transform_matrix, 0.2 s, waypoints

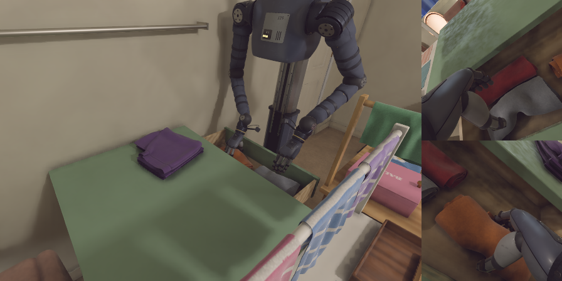R 233 -43 691, -6 9 -99, 100 7 -5, 84, tips 15 -3 124, 21 97 125, 4 96 125, -13 97 122, -27 96 106. L 230 241 803, -3 -6 -100, -100 0 3, 76, tips 15 -1 125, 21 -92 126, 4 -92 125, -13 -92 122, -28 -94 107. Base. Camera 1039 646 1441, -56 -64 -53, -76 65 3
right matrix: -0.061 0.996 -0.059 0.233 0.994 0.066 0.090 -0.043 0.093 -0.053 -0.994 0.691; gripper: 0.084; thumb: 0.015 -0.003 0.124; index: 0.021 0.097 0.125; middle: 0.004 0.096 0.125; ring: -0.013 0.097 0.122; little: -0.027 0.096 0.106
left matrix: -0.001 -0.999 -0.032 0.230 -0.998 0.003 -0.058 0.241 0.058 0.032 -0.998 0.803; gripper: 0.076; thumb: 0.015 -0.001 0.125; index: 0.021 -0.092 0.126; middle: 0.004 -0.092 0.125; ring: -0.013 -0.092 0.122; little: -0.028 -0.094 0.107
base: 0.000 0.000 0.000

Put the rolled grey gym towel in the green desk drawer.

right matrix: -0.062 0.997 -0.051 0.234 0.994 0.066 0.086 -0.042 0.089 -0.046 -0.995 0.692; gripper: 0.093; thumb: 0.015 -0.007 0.124; index: 0.021 0.101 0.125; middle: 0.004 0.101 0.125; ring: -0.012 0.101 0.122; little: -0.028 0.101 0.104
left little: -0.028 -0.094 0.108
